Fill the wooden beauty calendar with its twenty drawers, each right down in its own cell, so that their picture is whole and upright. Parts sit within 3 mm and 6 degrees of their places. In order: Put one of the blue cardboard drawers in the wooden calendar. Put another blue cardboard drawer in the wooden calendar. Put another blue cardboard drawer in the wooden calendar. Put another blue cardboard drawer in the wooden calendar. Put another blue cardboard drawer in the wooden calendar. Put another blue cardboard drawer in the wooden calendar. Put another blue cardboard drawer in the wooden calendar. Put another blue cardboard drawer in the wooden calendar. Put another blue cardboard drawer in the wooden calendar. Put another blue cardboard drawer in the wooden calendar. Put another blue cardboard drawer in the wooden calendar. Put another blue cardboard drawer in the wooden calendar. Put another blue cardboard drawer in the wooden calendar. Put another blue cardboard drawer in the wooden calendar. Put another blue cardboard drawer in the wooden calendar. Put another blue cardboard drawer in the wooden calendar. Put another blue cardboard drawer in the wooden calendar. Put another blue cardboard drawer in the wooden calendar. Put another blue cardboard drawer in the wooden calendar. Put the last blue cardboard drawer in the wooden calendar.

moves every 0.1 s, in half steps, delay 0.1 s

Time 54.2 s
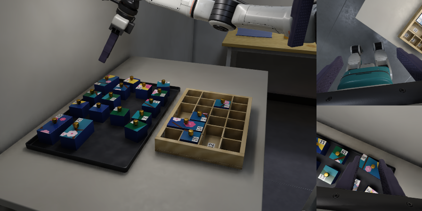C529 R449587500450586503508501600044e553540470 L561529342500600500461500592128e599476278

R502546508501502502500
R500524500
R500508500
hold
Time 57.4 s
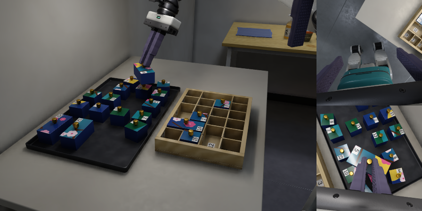C529 R494582475463586465430499571013e592516485 L561530342500600500461500592128e598476279

R622500462499446498500
R625500467499446498500
R626502473499446498500
R627502480499448498500
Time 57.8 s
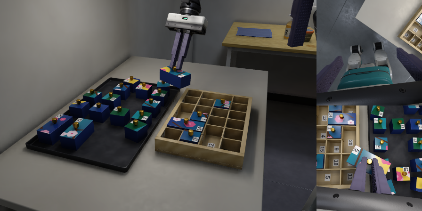C529 R520582468480586453408499538013e607514485 L561529342500600500461500592128e599476279

R627504487499448498500
R622508491499450498500
R597522496499462498500e538494491
R567536498499474498500
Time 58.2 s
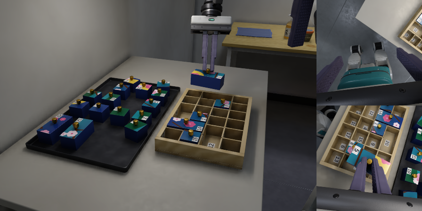C529 R543584466495586449400499508013e617514483 L561529342500600500461500592128e599476279

R534542500499484498500
R512540501500494500500
R501524502
hold
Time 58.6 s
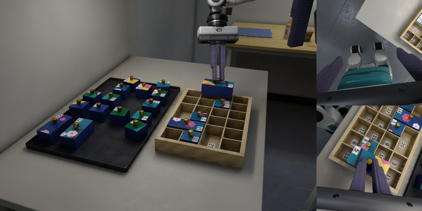C529 R550592466500586448400500499013e620515483 L561530343500600500461500592128e599476279

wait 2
R500500500
R500504500
R500510500
R500512500
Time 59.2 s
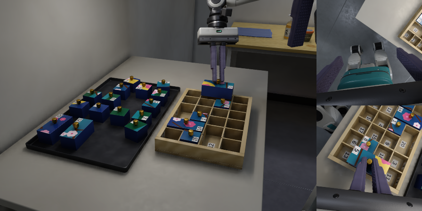C529 R550593466500586448400500499013e620515483 L561529342500600500461500592128e599476279

R500510500
R500510500
R500512500
R500512500
